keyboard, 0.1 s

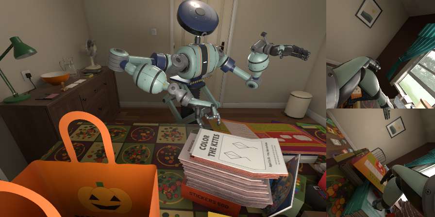R 197 377 588, 29 84 -45, 94 -34 -3, 34, tips 15 13 124, 15 80 125, 6 43 75, -10 40 66. L 659 134 836, -10 28 -96, -99 10 14, 96, tips 15 12 123, 21 -106 124, 4 -106 125, -13 -107 122. Camera 476, -1 45 90, 100 3 0

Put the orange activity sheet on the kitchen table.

R> d2 f1 k1 l2 x6 thumb -1 -9 2 index -1 8 1
